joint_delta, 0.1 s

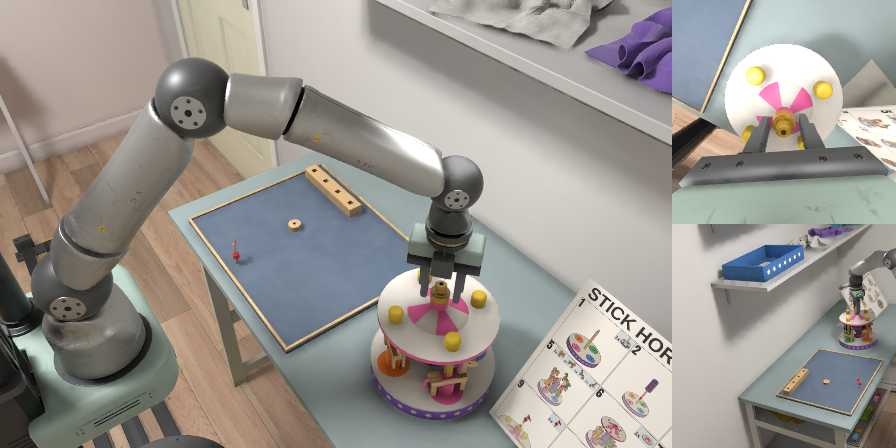R joints 23 35 -14 84 9 63 -77, 532 -306 989, 0 0 -100, 63 -78 0, 42. Torso joints 502. Camera 55 -749 1708, 40 63 -67, 83 -56 -3

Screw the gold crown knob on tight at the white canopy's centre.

R542496564499460498264500
